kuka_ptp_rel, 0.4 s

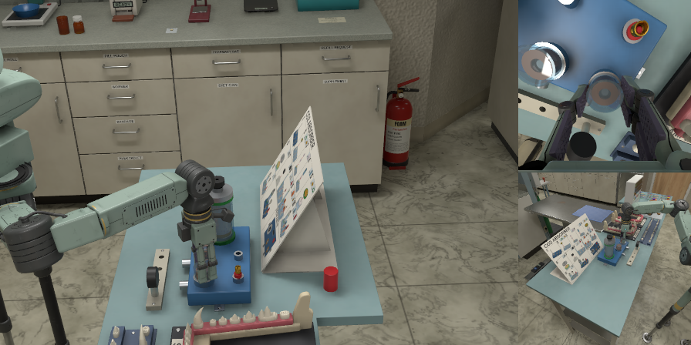R joints 39 109 -84 106 -70 91 13, 674 138 82, 0 0 -100, 83 -56 0, 44. Torso joints 613. Base. Camera 1444 -910 1090, -43 75 -50, 87 49 -3

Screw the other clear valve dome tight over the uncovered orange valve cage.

PTP_REL {A1 -0.10, A2 -0.24, A3 0.13, A4 -0.01, A5 -0.23, A6 0.24, A7 47.58}
GRIP(39.6)
